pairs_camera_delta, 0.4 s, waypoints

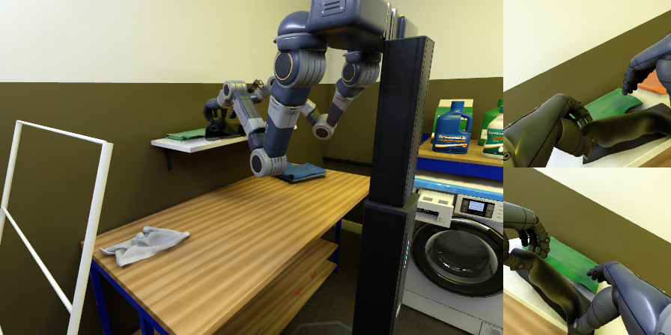R -54 -227 1247, -30 92 24, -78 -38 49, 96, tips 15 -9 124, 21 103 125, 4 102 126, -12 103 122, -28 101 104. L -145 -206 1152, -11 69 71, 65 59 -48, 20, tips 16 -29 124, 21 -64 125, 4 -65 125, -12 -60 122, -28 -61 109. Base. Camera 1354, -3 -96 -28

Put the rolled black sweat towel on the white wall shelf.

R: position x=+14 y=+8 z=+11 rotation rx=-6.0 ry=+2.5 rz=-11.0 thumb thumb_x=+0 thumb_y=+0 thumb_z=+0 index index_x=+0 index_y=+0 index_z=+0 middle middle_x=+0 middle_y=+0 middle_z=+0 ring ring_x=+0 ring_y=-1 ring_z=+0 little little_x=-1 little_y=+1 little_z=+0 | L: position x=+0 y=+0 z=+0 grip=-1 thumb thumb_x=+0 thumb_y=-1 thumb_z=+0 index index_x=+0 index_y=+1 index_z=+0 middle middle_x=+0 middle_y=+0 middle_z=+0 ring ring_x=+0 ring_y=-1 ring_z=-1 little little_x=+0 little_y=-1 little_z=+0 | base forward=+0 left=+0 turn_left=+0.0
